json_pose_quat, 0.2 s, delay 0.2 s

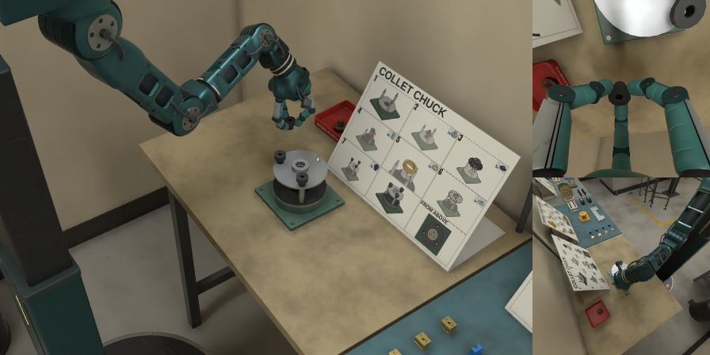R 558 58 981, 1 0 -100, -73 68 0, 21, tips 0 -20 151, 15 9 152, -17 10 152. Base. Camera -266 -998 2101, 41 58 -70, 81 -59 -1
{"arm": {"position": [0.558, 0.058, 0.981], "rotation": [0.006, -0.398, 0.917, 0.000], "gripper": 0.021, "thumb": [0.000, -0.020, 0.151], "index": [0.015, 0.009, 0.152], "middle": [-0.017, 0.010, 0.152]}, "base": [0.000, 0.000, 0.000]}

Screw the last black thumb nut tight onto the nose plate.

{"arm": {"position": [0.555, -0.016, 1.010], "rotation": [0.002, -0.512, 0.859, 0.001], "gripper": 0.006, "thumb": [0.000, -0.010, 0.147], "index": [0.000, 0.001, 0.144], "middle": [-0.002, 0.001, 0.143]}}
